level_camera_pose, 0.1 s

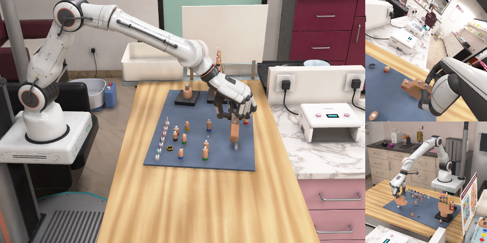R 169 709 1221, 5 100 0, 98 -5 -19, 9, tips 25 43 155, 26 85 157, 9 61 93, -14 58 82, -30 58 75. Base. Camera 823, -1 50 87, 100 2 0
R542677555505600500598495481009t500500500i500500500m500500500r500500500l500500500 B500500500

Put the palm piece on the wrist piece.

R538674564505600500598495480000t502516494i502484492m500501497r500502498l500501498
